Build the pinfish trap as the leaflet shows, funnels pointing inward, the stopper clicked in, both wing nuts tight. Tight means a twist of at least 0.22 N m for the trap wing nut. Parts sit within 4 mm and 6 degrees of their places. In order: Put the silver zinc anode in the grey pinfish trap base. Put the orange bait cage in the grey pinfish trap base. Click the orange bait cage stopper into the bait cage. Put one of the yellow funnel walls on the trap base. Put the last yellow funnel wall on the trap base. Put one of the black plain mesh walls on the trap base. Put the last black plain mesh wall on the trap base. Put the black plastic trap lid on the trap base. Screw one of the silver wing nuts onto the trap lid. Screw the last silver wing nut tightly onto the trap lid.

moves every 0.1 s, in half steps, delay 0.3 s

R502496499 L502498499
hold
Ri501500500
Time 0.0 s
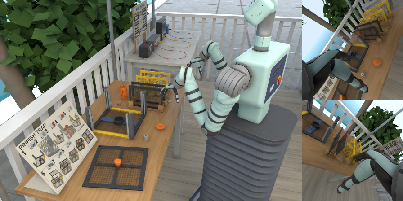C530 R568663616500600500423500564081t513490603i518589604m503590605e631675590 L524670543500600500577500436081t513510603i518411604m503410605e571681490

R500498497m501500500
Ri502500500m502500500
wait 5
B501500503
B503500510
B506499520
B508499530
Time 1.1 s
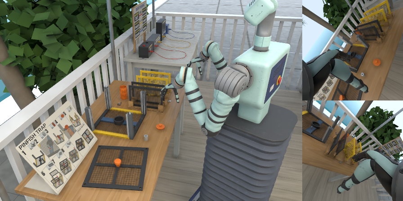C530 R568663616500600500423500564081t513490603i520589604m505590605e631675590 L524670543500600500577500436081t513510603i518411604m503410605e571681490

B511499540
B514499548
B516499556
B518499563
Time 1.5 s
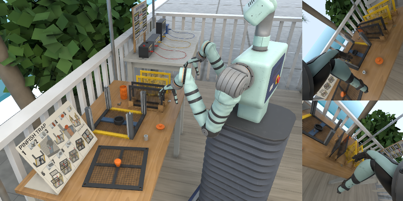C530 R558663613500600500419500558081t513490603i520589604m505590605e622675593 L521670538500600500581500442081t513510603i518411604m503410605e570681488

B520498569
L500496497 B521498574
B522499577
B522499578
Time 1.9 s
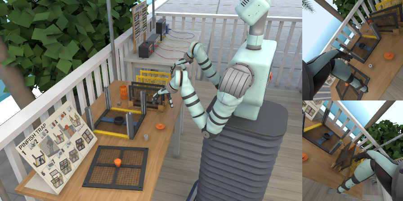C530 R535663606500600500409500542081t513490603i520589604m505590605e600675597 L512670525500600500591500458081t513510603i518411604m503410605e570681484

B522499579
B523499579
B522498576
B521498572
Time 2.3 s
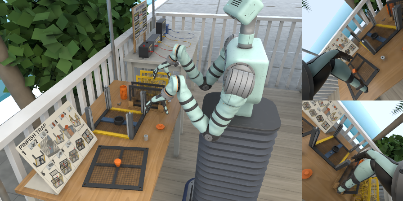C530 R508663589500600500402500520081t513490603i520589604m505590605e573675596 L504670505500600500598500480081t513510603i518411604m503410605e571681479

B519499568
B518499563
B516499556
B513499548
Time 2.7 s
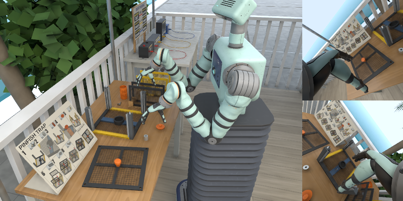C530 R486663568500600500400500497081t513490603i520589604m505590605e549675589 L501670485500600500600500503081t513510603i518411604m503410605e572681475

B511499538
B509499529
B506499520
B502500509
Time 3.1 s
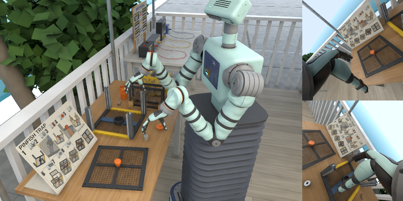C530 R474663549500600500402500481081t513490603i520589604m505590605e533675581 L503670470500600500598500519081t513510603i518411604m503410605e574681472

hold
hold
hold
hold
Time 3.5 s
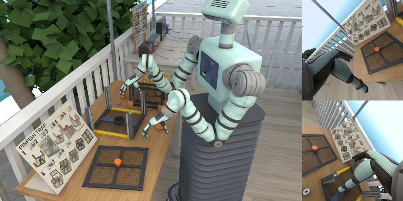C530 R471663544500600500403500476081t513490603i520589604m505590605e530675579 L503670466500600500597500524081t513510603i518411604m503410605e574681471

hold
Le499500488
Le498502452
Le496500417
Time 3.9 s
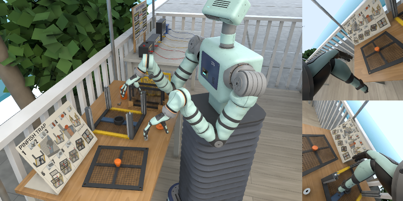C530 R471663544500600500403500476081t513490603i520589604m505590605e530675579 L504670466500600500597500524081t513510603i518411604m503410605e574681471

Le493492403
Le488484396
Le485472391
L501496502e483460388
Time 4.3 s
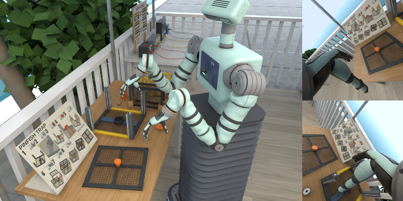C530 R471663544500600500403500476081t513490603i520589604m505590605e530675579 L504670466500600499597500524081t513510603i518411604m503410605e573680456

Le479444386
Le476430385
Le472418393
Ri500499500 Le470408404
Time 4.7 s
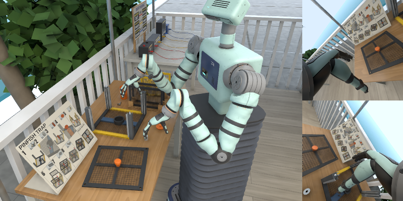C530 R471663544500600500403500476081t513490603i520589604m505590605e530675579 L503669466500600499597500524081t513510603i518411604m503410605e569672432

R510508500t500506501i500491501m500494500e504504517 L502484499e472420432
R524524500500502500500t500511501i500486501m500488500e515506543 L502464496502502499500e476446463
R542548500t500512501i500487500m500488500e536514558 L503446481502506499500e493458469
R555568498500504500500t500512500i500495500m500488500e564522553 L503436456500512500500
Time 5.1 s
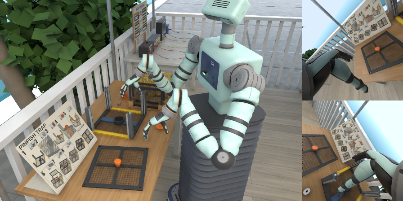C530 R471663543500600500403500476081t513490603i520587605m505589605e530675581 L504669465500600499597500524081t513510603i518411604m503410605e563654413

R557584497t500504500i500495500m500495500e574522553 L503438432500518500500
R551592496497504500500t500505500m500495500e567512561 L505448413500522500500
R538598495497506500500t500505500m500498500e555504561 L507456405500524500500
R526602499500504500500t501517499i500493500m500492499e541496555 L505458406500526500500
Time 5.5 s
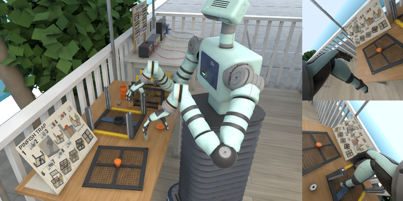C530 R480676543500600501402500479057t513504605i520574605m505574605e542679593 L504658458500600499598500518081t513510603i518411604m503410605e566644404

R516606501500504500500t500503500i500498500m500498500e529492545 L505458406500526500500
R511606502t500497500i500501500 L506458408498524501500e547492487
R507600503m500503500 L509456408498524501500e532488490
R504590502i500502500 L511456407497524500500e522482490
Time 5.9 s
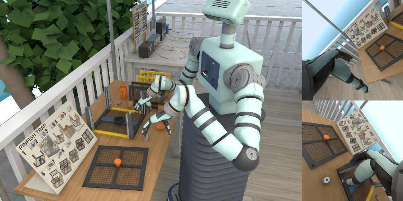C530 R488698542500600501402500482041t513514604i520568605m505569605e552679604 L505648437500600501600500499081t513510603i518411604m503410605e580641398

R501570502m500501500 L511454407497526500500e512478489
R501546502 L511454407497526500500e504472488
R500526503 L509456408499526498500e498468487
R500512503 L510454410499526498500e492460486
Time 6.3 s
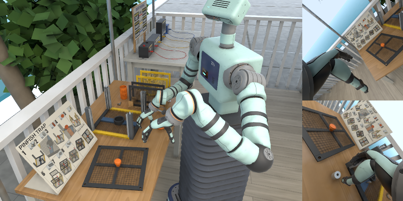C530 R489720542500600500401500483049t513509605i520570605m505571605e554678608 L506639417500600500598500480081t513510603i518411604m503410605e586638395

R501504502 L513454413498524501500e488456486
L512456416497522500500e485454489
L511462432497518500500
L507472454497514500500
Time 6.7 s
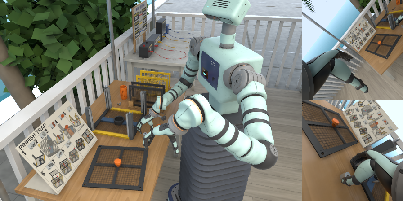C530 R489726542500600500402500483049t513509605i520570605m505571605e554678608 L508630396500600501592500460081t513510603i518411604m503410605e584629392

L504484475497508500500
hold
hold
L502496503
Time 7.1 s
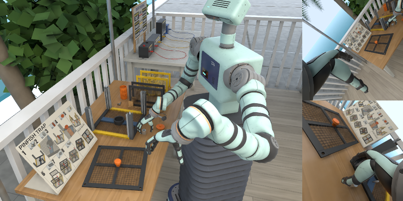C530 R489726542500600500401500483049t513509605i520570605m505571605e554678608 L510623382500600501586501449081t513510603i518411604m503410605e581622391

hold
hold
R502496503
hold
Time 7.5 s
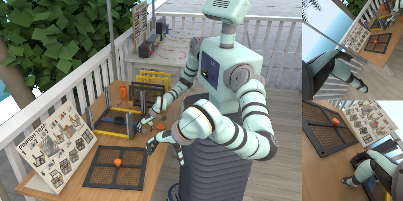C530 R489726542500600500401500483049t513509605i520570605m505571605e554678608 L510623381500600500586500448081t513510603i518411604m503410605e581621391

hold
R499496506
R495496521
R492496537500502500500
R489498551
R487498558
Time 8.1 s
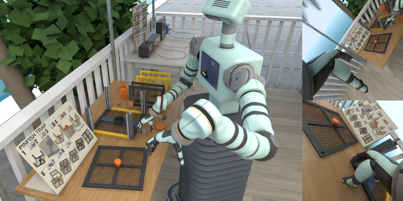C530 R489725543500600500401500483049t513509605i520570605m505571605e554677610 L510623381500600500586500448081t513510603i518411604m503410605e581622391

R489498547
R493498532
R497498517 L501498502
R499498508
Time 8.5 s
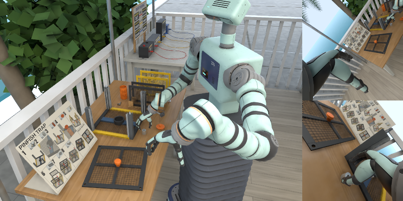C530 R486725554500600500401500484049t513509605i520570605m505571605e554673617 L510623381500600500586500448081t513510603i518411604m503410605e581622391

hold
hold
hold
R501476502
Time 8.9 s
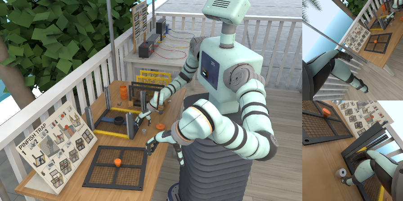C530 R485725557500600500401500484049t513509605i520570605m505571605e554673619 L510623381500600500586500448081t513510603i518411604m503410605e581622391

R501454502
R501432502e491492511
R501414502e485492510
R500402503e483494504
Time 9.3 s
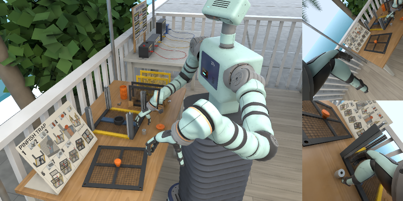C530 R485721557500600500401500484049t513509605i520570605m505571605e554672619 L510623381500600500586500448081t513510603i518411604m503410605e581622391

R501400502e481498497
R501398502e473500489
R501396502e466502482
R501396502e460502474
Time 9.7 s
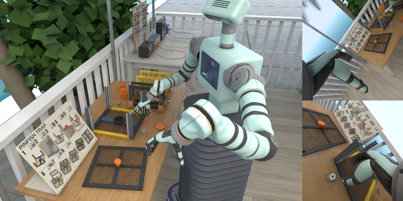C530 R485698557500600500401500484050t513509605i520570605m505571605e551671621 L510623381500600500586500448081t513510603i518411604m503410605e581622391

R501398502e453502467
R501404502e445498463
R501410502e440492464
R500430503e445486477
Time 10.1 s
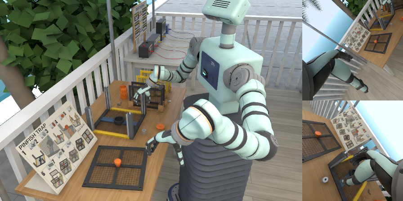C530 R485678557500600500401500484050t513509605i520570605m505571605e543671616 L510623381500600500586500448081t513510603i518411604m503410605e581622391

R498452501e451474500
R501474502
hold
hold
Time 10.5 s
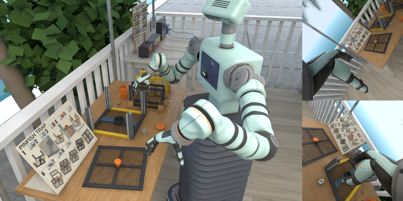C530 R485664557500600500401500484050t513509605i520570605m505571605e531668612 L510623381500600500586500448081t513510603i518411604m503410605e581622391

hold
R501518502
R501542502
R502568503
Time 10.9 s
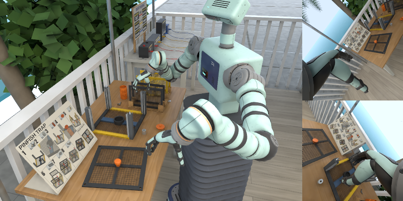C530 R485663557500600500401500484050t513509605i520570605m505571605e530667613 L510623381500600500586500448081t513510603i518411604m503410605e581622391

R502586503
R502596503
R502600503
R502602503
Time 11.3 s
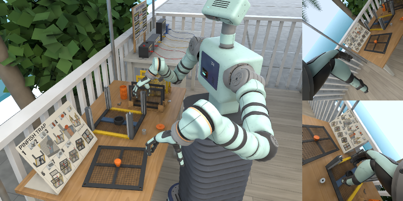C530 R485677556500600500401501484050t513508605i520570605m505571605e542672614 L510623381500600500586500448081t513510603i518411604m503410605e581622391

R502602503
R501602502
R501600502e517498510
R502590503
